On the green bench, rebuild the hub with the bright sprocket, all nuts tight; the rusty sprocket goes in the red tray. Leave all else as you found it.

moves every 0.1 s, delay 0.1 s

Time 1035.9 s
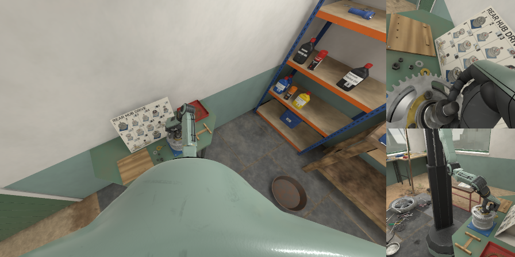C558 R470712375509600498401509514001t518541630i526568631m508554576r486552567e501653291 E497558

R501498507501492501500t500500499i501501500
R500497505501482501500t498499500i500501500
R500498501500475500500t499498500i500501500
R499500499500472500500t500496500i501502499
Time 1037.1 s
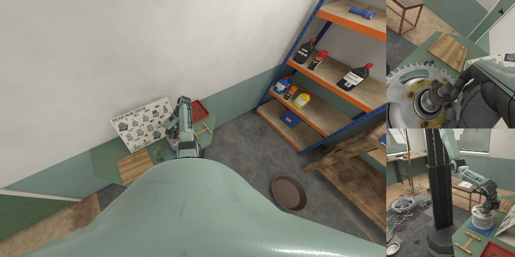C558 R469712375507600504411508455005t521539629i525574631m508552584r486549574e498643306 E497558

hold
Rt500499500
R500499500
hold
R500498500m500500501r500500501
R500494500t501500500i499500500m500500503r500499503
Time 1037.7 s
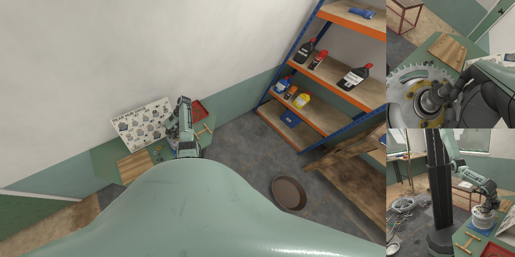C558 R469712375507600504411508455006t521538629i525574631m508552585r486549575e498643306 E497558

R500491500t501501500m500500504r500499504
R499489501500501500500i499500500
R495489503500504500500i499500500m500500502r500500502
R491490505500508500500
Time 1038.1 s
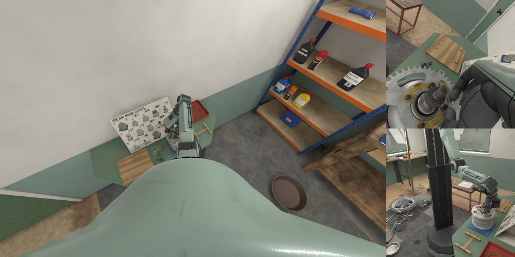C558 R469707376508600504410508458005t522539629i524574631m508552589r486548579e497643306 E497558

R487493506500512499500r500500501
R482495508500517499500
R479496507500520500500
R479498505500523501500
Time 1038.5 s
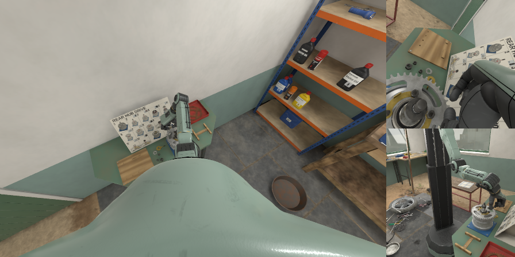C558 R461705379509600501402509481005t522539629i524574631m508552589r486548579e496644303 E497558

R480500501500525501500
R481501498500525500500
R483502493501524500500
R485503489501524500500
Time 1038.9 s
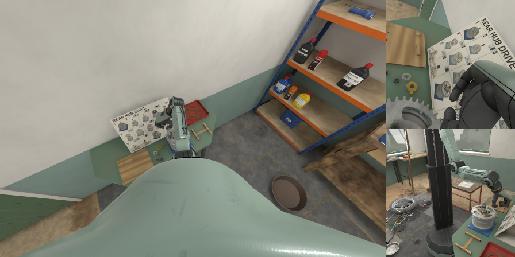C558 R453705378509600498402509518005t522539629i524574631m508552589r486548579e494650294 E497558

R486505485501525500500
R488506482501525500500
R489507480501525500500
R489508479500525500500
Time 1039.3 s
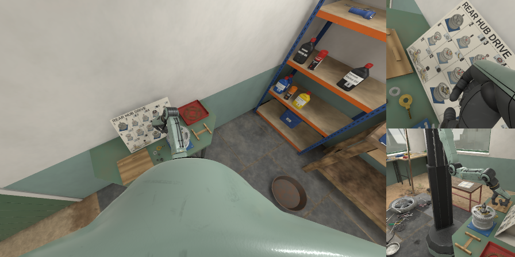C558 R447707370508600495416509554005t522539629i524574631m508552589r486548579e493657278 E497558

R489510479500524500500
R489511479501524500500
R489512480501525500500
R488513480500525500500
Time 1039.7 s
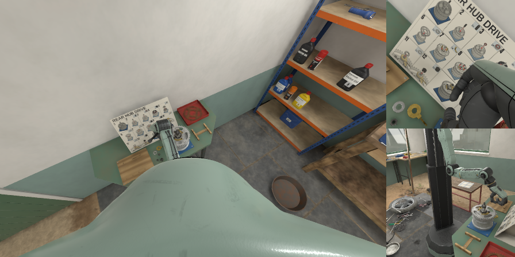C558 R442712361506600493442509581005t522539629i524574631m508552589r486548579e494661264 E497558

R488515481500525500500
R489516483500525500500
R491517484500525500500
R493517486500524500500
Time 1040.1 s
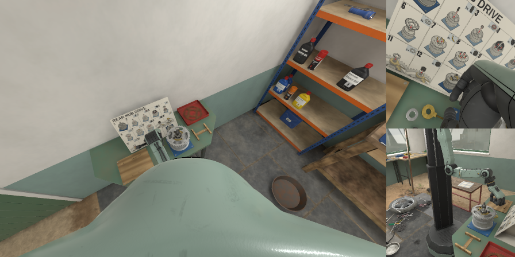C558 R437719353503600492477509597005t522539629i524574631m508552589r486548579e494663258 E497558

R495518487500524500500
R498518488500525500500
R500517489500525500500
R502517490500525500500
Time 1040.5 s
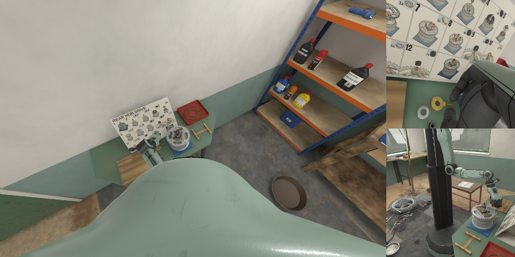C558 R436727348500600491515509599005t522539629i524574631m508552589r486548579e492663257 E497558

R504517491500523500500
R505516493500521500500
R505515494500518500500
R505514495500515500500
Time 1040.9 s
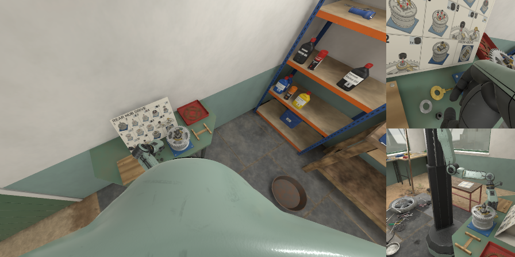C558 R438734344497600492545508589005t522539629i524574631m508552589r486548579e489662258 E497558

R505514496500512500500
R504513498500509500500
R502512499500506500500
R501509499
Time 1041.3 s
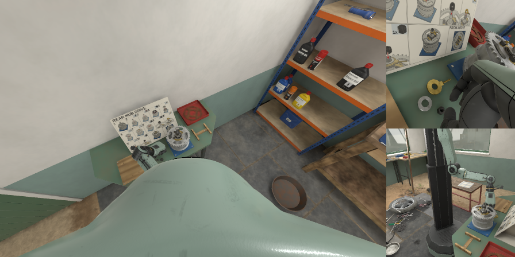C558 R440740343495600493558508581005t522539629i524574631m508552589r486548579e487661260 E497558

R500505500
hold
R500500500
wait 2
R500504500500504500500
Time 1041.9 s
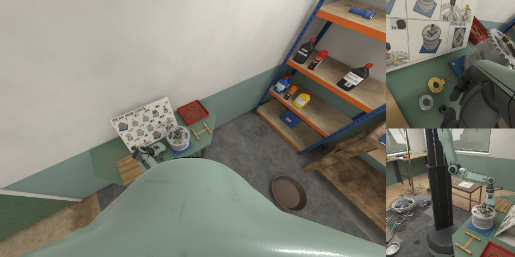C558 R440741343495600493558508581005t522539629i524574631m508552589r486548579e487661260 E497558

R499508500500508501500
R499509500500508501500
R499508500499506500500
R500507500
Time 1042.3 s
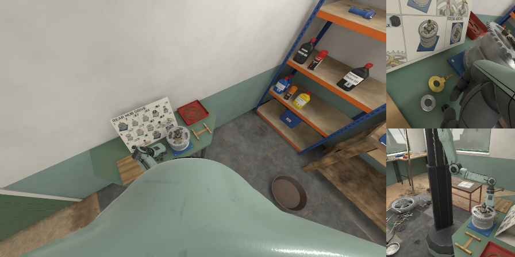C558 R439745343494600493566509575005t522539629i524574631m508552589r486548579e484660263 E497558

R500504500500501500500
R500502500
hold
hold
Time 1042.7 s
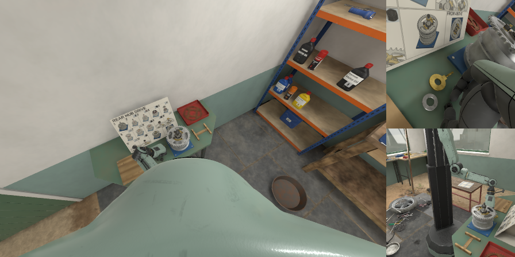C558 R439746343494600493567509573005t522539629i524574631m508552589r486548579e483660264 E497558

hold
Rt500503500i500497500
Rt501505500i501495500
Ri501495500
Rt500504500i500495500
Rt500499499i500499499
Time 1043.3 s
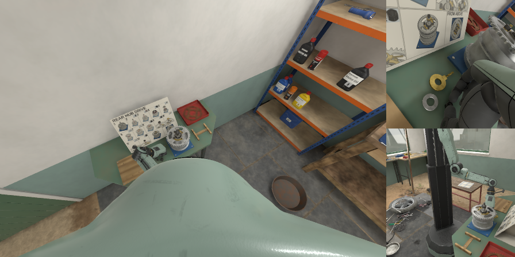C558 R439746343494600493567509573000t522542629i524570631m508552589r486548579e483660264 E497558

Rt500502498i500497498m500500499r500500499
Rt501505497i501495497m500500496r500500496
Rt501506497i501494497
R500498500t500507497i501493497m500500496r500500496
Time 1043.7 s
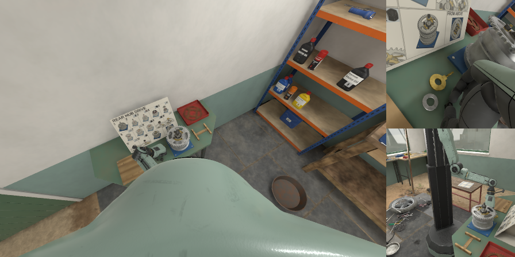C558 R439746343494600493567509573000t522542629i524569631m508552586r486548577e483660264 E497558

R500495500m500500496r500500497
R500489498m500500496r500500497
R500482497500499500500t501507497m500500496r500501497
R501475493500498500500
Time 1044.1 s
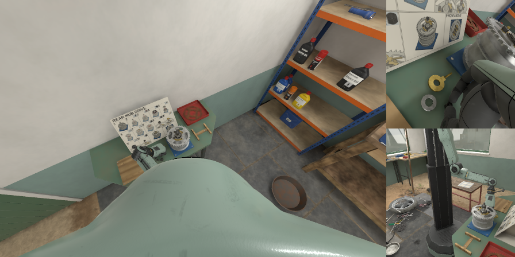C558 R439743342494600493567509574000t522542629i524569631m508552581r486548573e485661262 E497558

R503468489500497500500m500500496r500501497
R506462486500496500500
R509459485500496500500m500501497r500501497
R514460488500496500500
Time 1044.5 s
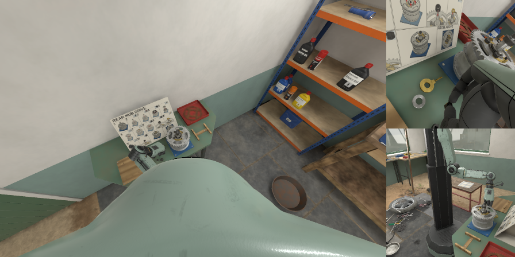C558 R441728338494600493563509577000t522542629i524569631m508552577r486550569e492663255 E497558

R519463494499496499500
R526467500499496499500m500501499r500502499
R533472504500496500500
R539476508500497500500
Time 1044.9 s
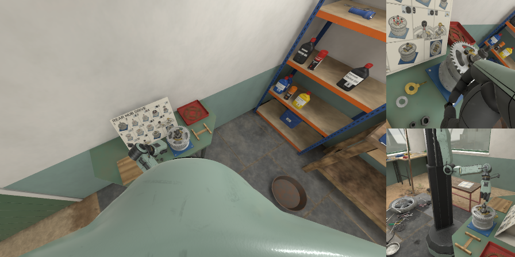C558 R451712336494600493558509581001t522542629i524569631m508554576r486552567e499664249 E497558

R545480511500497500500
R547486514
R545491516500498499500
R540495518500497499500
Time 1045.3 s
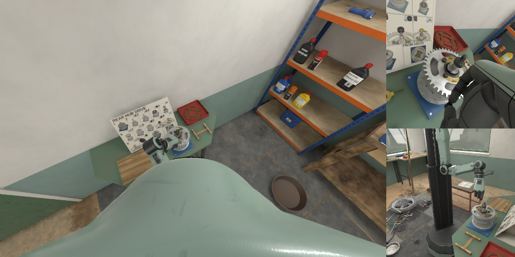C558 R470704341494599492555510583001t522542629i524569631m508554575r486552567e502664245 E497558

R533497520501497499500
R525499523501497499500
R516501525501496499500
R509503526500495499500
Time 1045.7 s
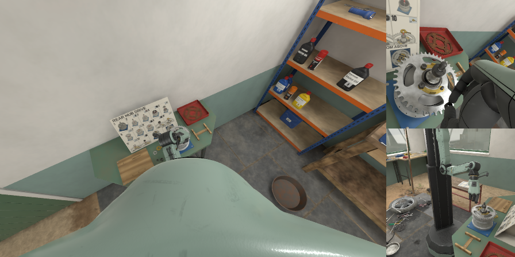C558 R484703350495600492550510586001t522542629i524569631m508554575r486552567e501664248 E497558

R502505525500495499500
R499508520501496500500
R498510512501498500500
R498510505
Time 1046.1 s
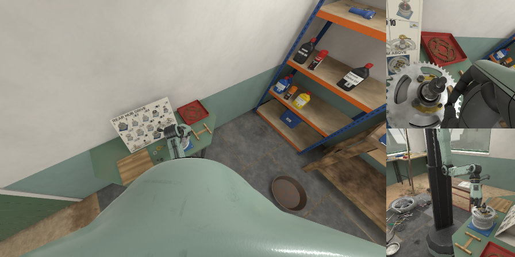C558 R485706359496600491545510589001t522542629i524569631m508554575r486552567e500663254 E497558

R499508501
R500505500
hold
hold
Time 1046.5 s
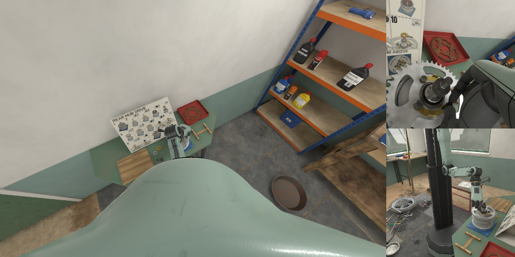C558 R484709360496600492544509589001t522542629i524569631m508554575r486552567e500663254 E497558

hold
hold
R499501500500499500500
R499502500
R499502500
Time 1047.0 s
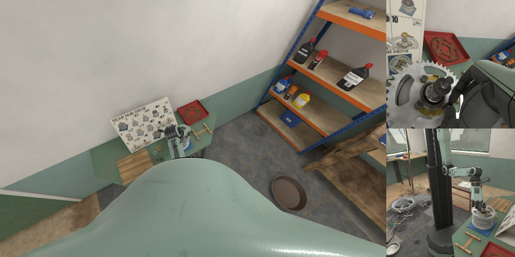C558 R484710360496600492544509589001t522542629i524569631m508554575r486552567e500663254 E497558

R500502501501500500500
R500502501
R500502500
R500502499
